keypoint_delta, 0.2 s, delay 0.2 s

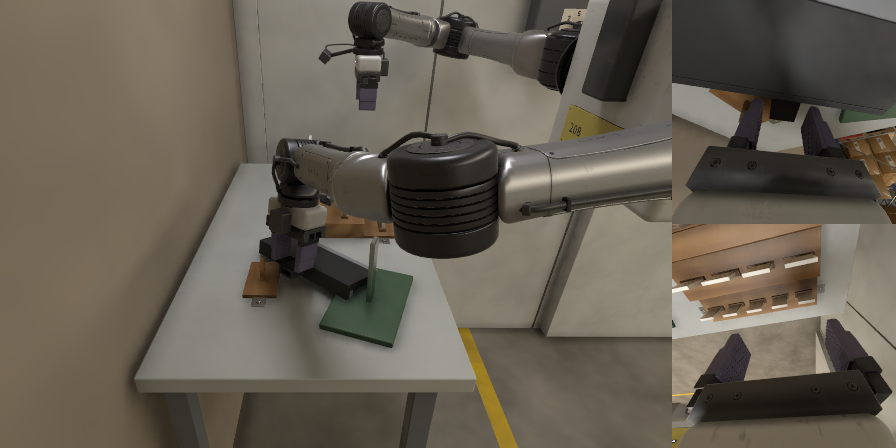R 76 234 1010, 0 100 0, -2 0 100, 94. L -69 417 600, -10 98 -18, 75 -4 -66, 49. Base. Camera 474, 1 50 87, 100 -2 0

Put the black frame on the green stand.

R500500500 L498523495496499504502499498
